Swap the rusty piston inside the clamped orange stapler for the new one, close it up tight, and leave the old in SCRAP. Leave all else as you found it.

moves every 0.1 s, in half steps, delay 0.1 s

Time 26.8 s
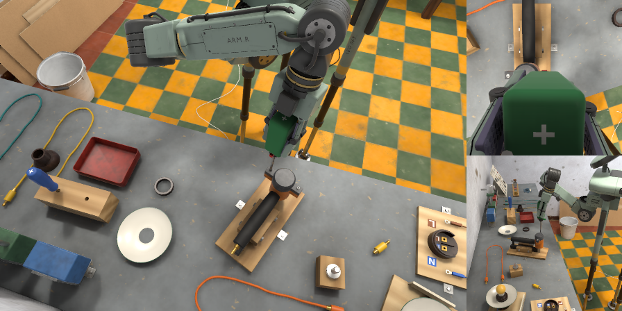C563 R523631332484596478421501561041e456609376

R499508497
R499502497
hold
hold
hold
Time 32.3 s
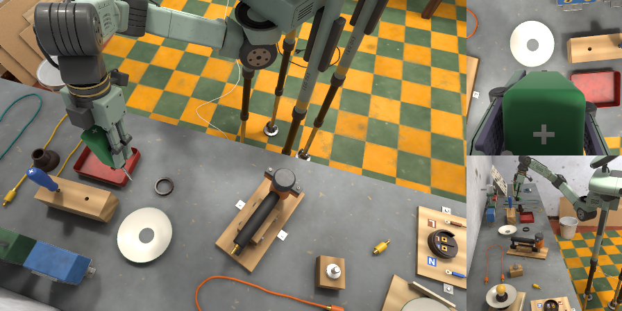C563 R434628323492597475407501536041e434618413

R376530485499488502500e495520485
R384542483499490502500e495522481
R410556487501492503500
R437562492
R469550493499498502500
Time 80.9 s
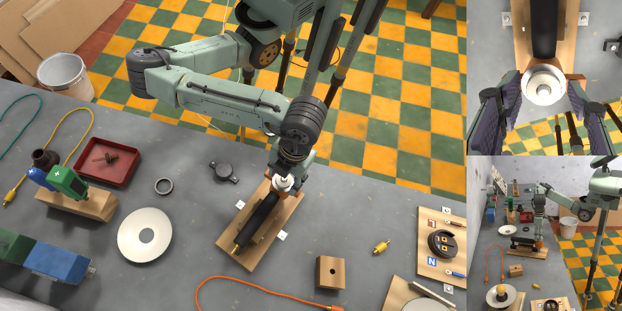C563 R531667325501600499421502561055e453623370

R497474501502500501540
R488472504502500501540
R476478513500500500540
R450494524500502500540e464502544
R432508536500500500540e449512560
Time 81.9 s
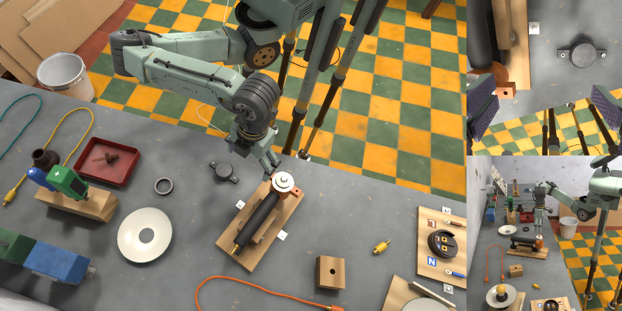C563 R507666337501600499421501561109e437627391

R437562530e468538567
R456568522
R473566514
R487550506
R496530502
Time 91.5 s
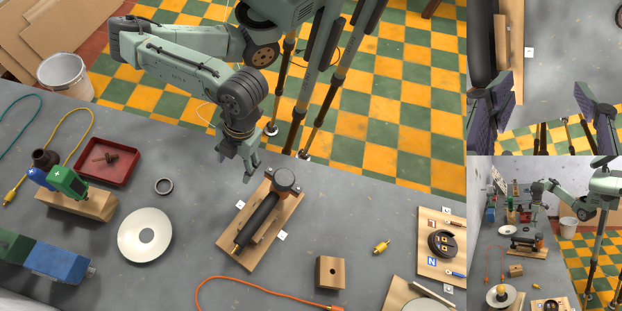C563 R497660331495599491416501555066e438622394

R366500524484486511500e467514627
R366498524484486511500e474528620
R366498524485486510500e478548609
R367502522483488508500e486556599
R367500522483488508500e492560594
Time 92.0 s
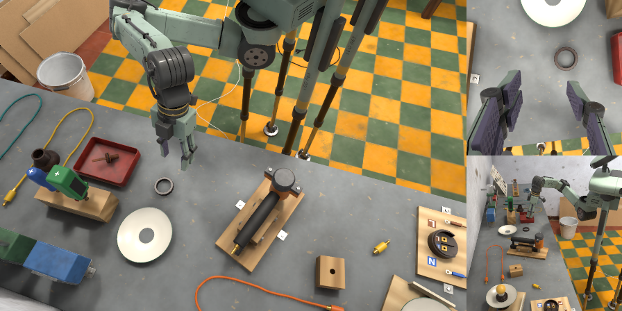C563 R460660338489596475410501543054e429631426

R364498523483486508500e498562583
R364500523483486508500e504560575
R364502523483488508500e507556565
R369504523484490507500e508552552
R372512523485490505500e508550537
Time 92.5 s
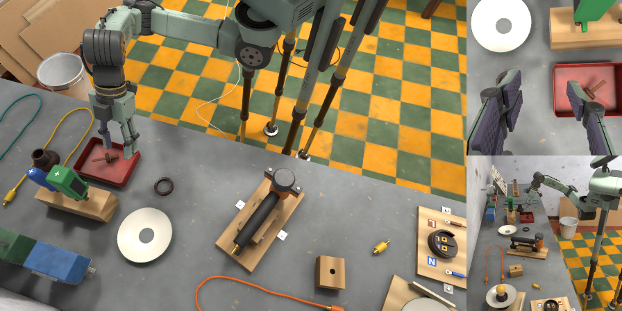C563 R420660345487590457405501531054e429649450

R391528518490492505500e507548523
R417542513495496504500e504540512
R452540506e504528509
R480536502499500502500e503522507
R497516498
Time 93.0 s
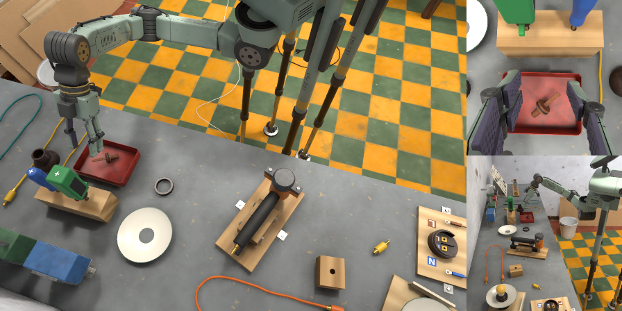C563 R401668349487587452404501527054e431658454

hold
hold
R499484497
R500468493
R499462483
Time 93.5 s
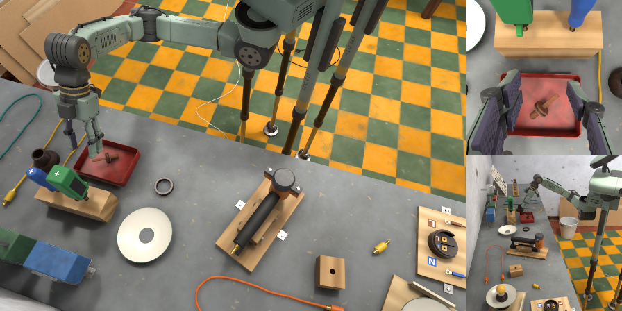C563 R401667348487587452404500527054e431659454

R496468472
R495496474
R496528479
R495556485498502499500e502532501
R496566484e502532504
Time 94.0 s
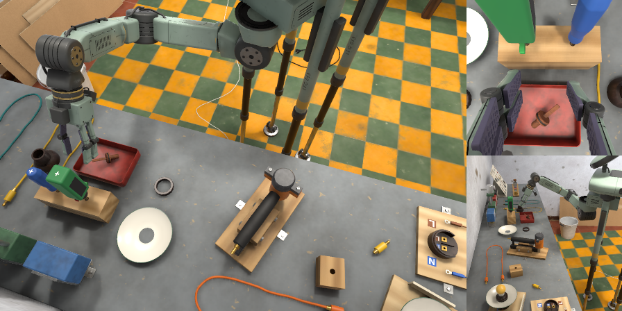C563 R400666342487587452404500527054e429656448

R494552475e500522493
R493528470e496512476
R493508470e495502474
R494504475e495494478
R494500480e495494481
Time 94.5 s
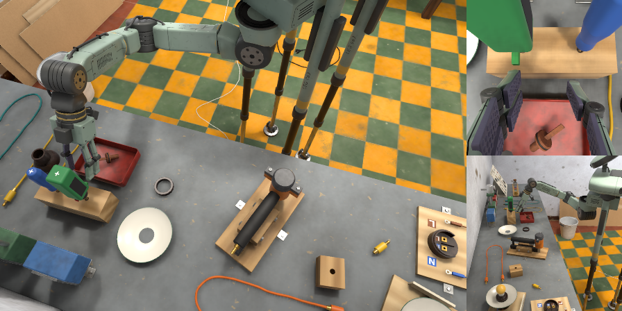C563 R398676335487587452404501527054e428660444

R494498482
R496498488
hold
hold
hold
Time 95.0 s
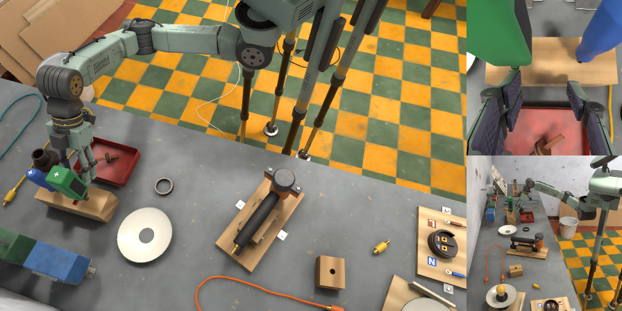C563 R397676333487587452404501527054e428660441

hold
R505494510502500501518
R512486519504500500500
R526472516511500497500
R537464501518500494500
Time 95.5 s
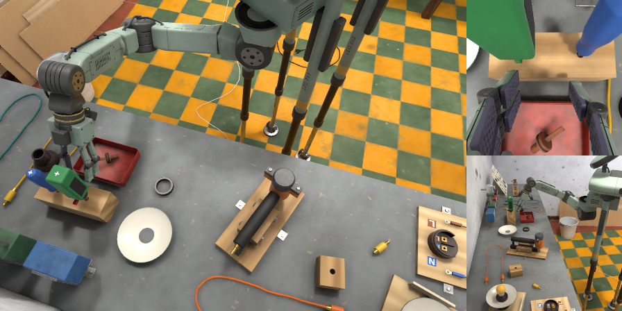C563 R399674335487588454404500528062e428659443

R534464479520500494500
R521470461522500495500
R502482447523500493500e499442413
R491490438523500493500
R487496448514500497500
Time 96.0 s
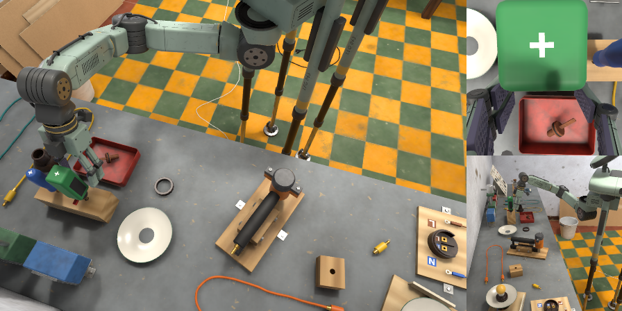C563 R404666326493596472404501528072e427645427

R490500466505500499500
R493500484
hold
hold
hold
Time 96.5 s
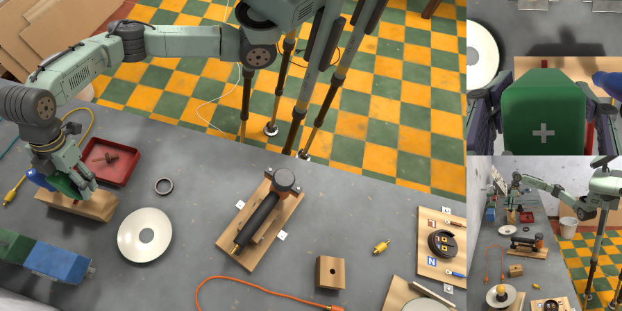C563 R403666320494597477404501527072e428641415

R500500500500500500460
R500500500500500500460
R500500500500500500460
R500500500500500500460
R500500500500500500460
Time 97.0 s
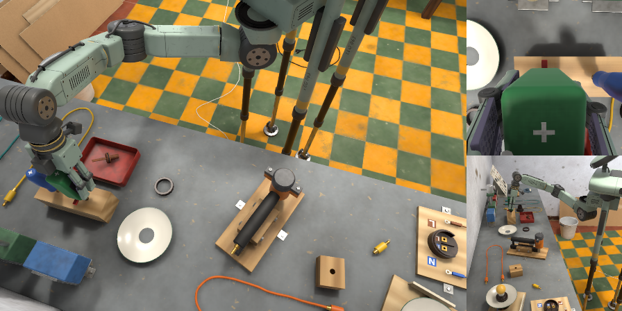C563 R403666320494597477404501528052e428641415

R500500500500500500460
R500500500500500500490
R500500500500500500490
R500500500500500500490
hold
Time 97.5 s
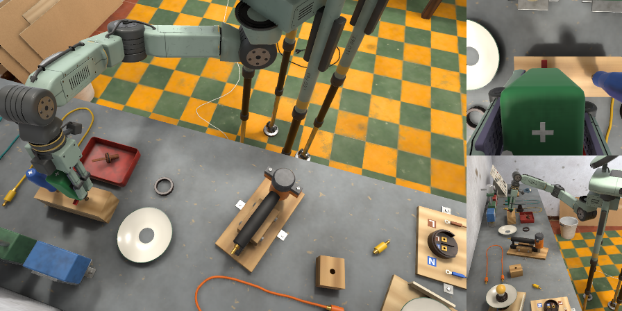C563 R403666320494597477404501528042e428641415

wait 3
R500488500
R500472500
R500448500
R500430500
R502422501e513448482
R504420500
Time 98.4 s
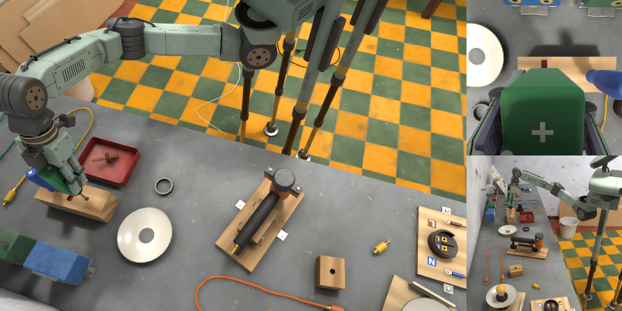C563 R402656320494597477404501528042e429636413

R515414502499502502500
R534408502
R566414507500506500500e515452498
R594430510502508501500e514458508
R614446513502512501500e511466513
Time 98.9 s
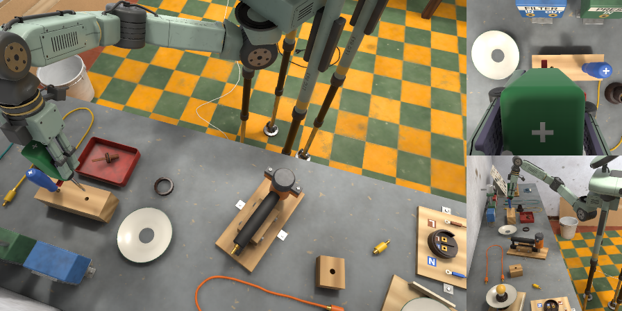C563 R410634321493597476405501530042e433623409

R621464513501514498500e509478512
R627476514499514497500e508478510
R631484516501514498500e510478503
R627488514501514498500e512476496
R630492513501514498500e514474488
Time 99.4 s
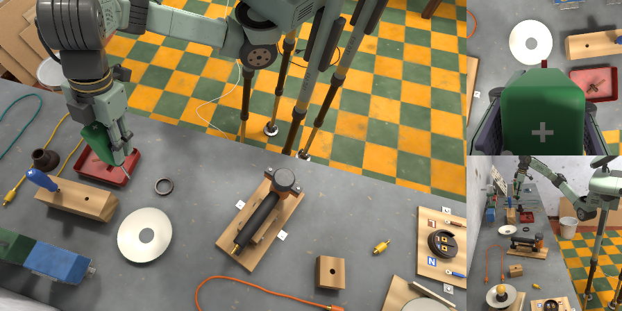C563 R442625324489597478409499541042e436615412

R629494515501514498500e519470484
R632494514499514497500e524466480
R630494513499512497500e530460474
R630494513502514497500e535456470
R632494514501514498500e542452465
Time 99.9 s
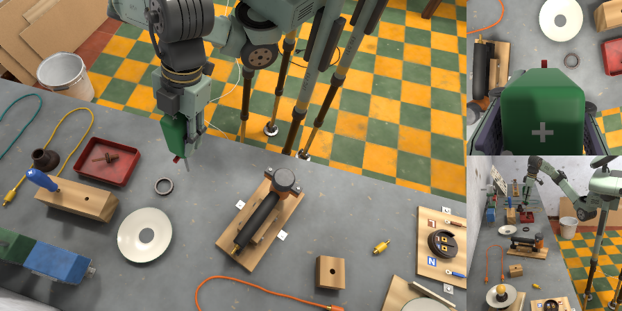C563 R480623328487597479415500553042e444604406

R630494513501514498500e545462453
R628496512499512497500e543482430
R624498512499508497500e542496416
R603506511501506498500e537502427
R579514508e532504444
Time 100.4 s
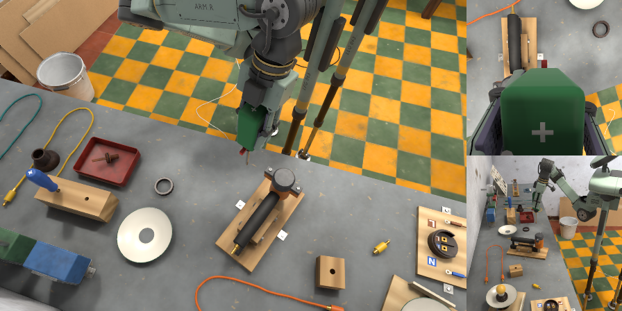C563 R511622331485597481421500562042e453598392

R544522505e514508469
R518522501e500508488
R503514499
hold
hold
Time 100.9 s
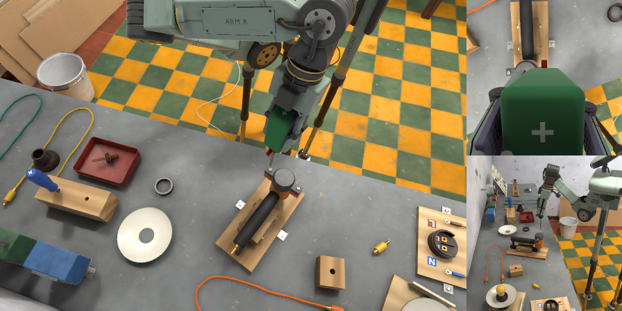C563 R523627332486597482422500563042e457599384

hold
R503506499497498501500
R505514499497496501500
R503518499
R500518500
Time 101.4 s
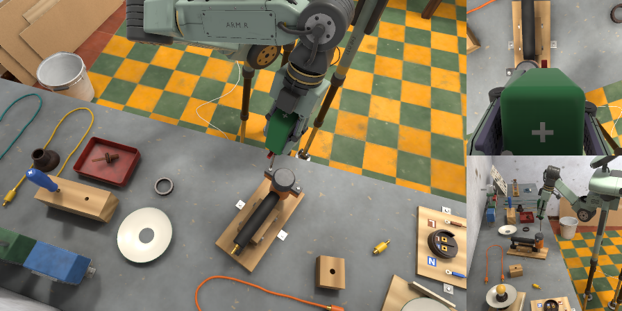C563 R523630332486597481421501562042e456600383

R500516500
R500512500
R500510500
hold
hold
